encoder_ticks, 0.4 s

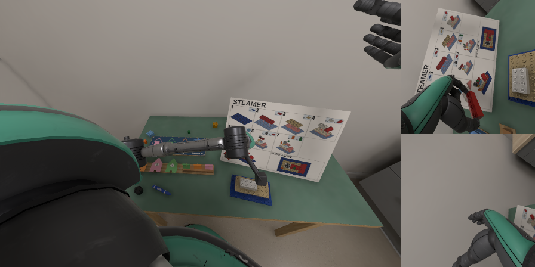R joints 71 44 -51 124 -162 61 -16, 553 -37 534, 58 80 15, 80 -53 -28, 96, tips 15 -12 123, 21 106 124, 4 106 125, -13 107 122, -28 104 102. L joints 32 37 -51 131 9 -97 27, 412 118 149, 12 39 -91, -92 38 4, 40, tips 14 -7 124, 15 -80 125, 7 -45 63, -10 -43 56, -22 -42 50. Torso joints 303. Base. Head 34 44. Camera 97 46 578, 55 40 -73, 56 -83 -4
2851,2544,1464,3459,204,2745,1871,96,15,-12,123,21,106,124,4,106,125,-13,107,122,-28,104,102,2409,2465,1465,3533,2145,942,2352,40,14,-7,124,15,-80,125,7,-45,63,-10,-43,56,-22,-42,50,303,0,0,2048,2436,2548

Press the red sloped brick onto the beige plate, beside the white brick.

2851,2544,1464,3459,205,2744,1871,96,15,-12,123,21,106,124,4,106,125,-13,107,122,-28,104,102,2421,2439,1377,3502,2123,1080,2251,25,15,-31,122,18,-57,121,7,-46,63,-11,-42,56,-22,-42,50,303,0,0,2048,2436,2548
